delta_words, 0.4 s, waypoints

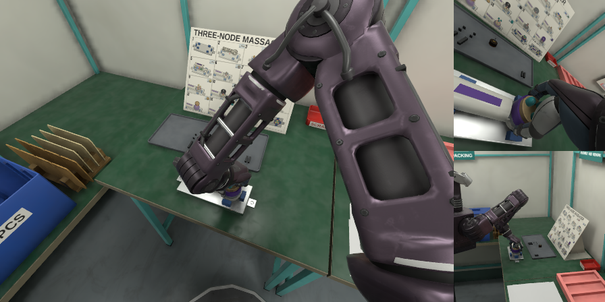R 12 458 274, 2 100 -3, 66 0 75, 47, tips 13 8 105, 20 67 105, 6 68 105, -9 36 47, -18 35 43. Base. Camera 1315, 0 76 65, 100 0 0

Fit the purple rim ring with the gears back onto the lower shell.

R down 7 close 15t504543486i497477494m498479492r500499500l500500500 B500500500
